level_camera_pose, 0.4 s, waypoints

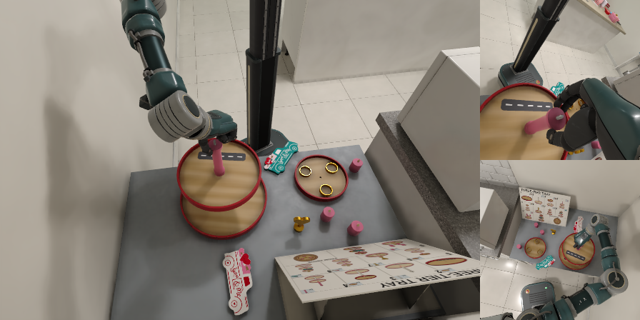R -76 514 417, 0 100 0, 54 0 84, 37, tips 15 19 124, 24 71 125, 6 71 126, -10 40 66, -21 39 59. Base. Camera 1579, -2 81 58, 100 3 0
R481629354500600500554500584037t500500500i500500500m500500500r500500500l500500500 B500500500

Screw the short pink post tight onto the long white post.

R481629354501600501555499584019t500503499i500494500m500493499r500500499l499500499
